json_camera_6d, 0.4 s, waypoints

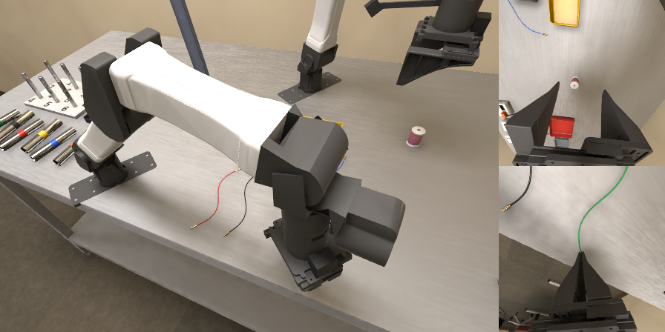R 71 134 468, 14 68 72, 91 -37 18, 2. L 313 -193 560, 7 68 73, 49 -66 57, 75. Camera 478, -9 -67 -74
{"right": {"position": [0.071, 0.134, 0.468], "rotation": [-0.392, -0.626, 0.674, 0.909, -0.374, 0.182], "gripper": 0.002}, "left": {"position": [0.313, -0.193, 0.560], "rotation": [-0.868, -0.316, 0.382, 0.490, -0.663, 0.566], "gripper": 0.075}}

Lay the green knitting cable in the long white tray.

{"right": {"position": [0.064, 0.068, 0.420], "rotation": [-0.435, -0.538, 0.722, 0.870, -0.457, 0.184], "gripper": 0.000}, "left": {"position": [0.313, -0.193, 0.560], "rotation": [-0.868, -0.316, 0.382, 0.491, -0.663, 0.566], "gripper": 0.075}}
